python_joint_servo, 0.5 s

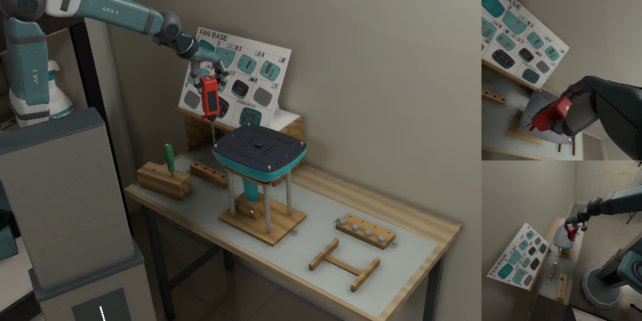R joints 84 0 120 24 -1, 122 -471 483, -1 2 -100, 11 -99 -2, 37, tips 15 20 124, 21 74 125, 4 71 125. Torso joints 716. Base. Camera -1278 78 1194, 77 -34 -54, -45 -89 -7
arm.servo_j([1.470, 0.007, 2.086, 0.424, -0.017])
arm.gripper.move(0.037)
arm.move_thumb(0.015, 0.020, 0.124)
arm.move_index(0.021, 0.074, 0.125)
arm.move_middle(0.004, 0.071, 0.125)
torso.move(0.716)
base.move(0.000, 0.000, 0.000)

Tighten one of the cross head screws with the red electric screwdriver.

arm.servo_j([1.469, -0.001, 2.075, 0.443, -0.016])
arm.gripper.move(0.022)
arm.move_thumb(0.018, 0.050, 0.115)
arm.move_index(0.020, 0.055, 0.120)
arm.move_middle(0.004, 0.060, 0.122)
